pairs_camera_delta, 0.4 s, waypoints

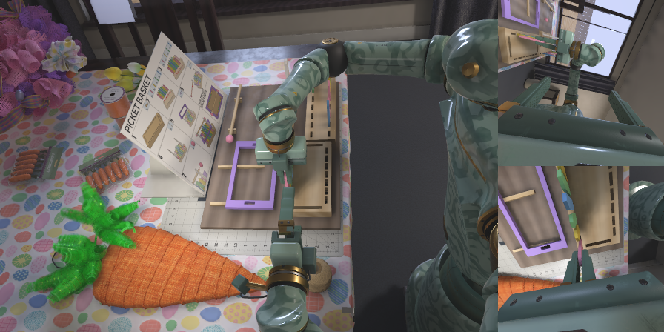R 89 28 1140, 17 65 74, 98 -3 -20, 5. L 79 87 861, 12 -76 64, -18 -65 -74, 110. Base. Camera 1011, -16 -65 -74

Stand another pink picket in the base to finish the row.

R: position x=+4 y=+10 z=+17 rotation rx=+0.0 ry=-0.2 rz=+0.1 grip=-5 | L: position x=+0 y=+0 z=-1 rotation rx=+0.0 ry=+0.0 rz=+0.0 | base forward=+0 left=+0 turn_left=+0.0
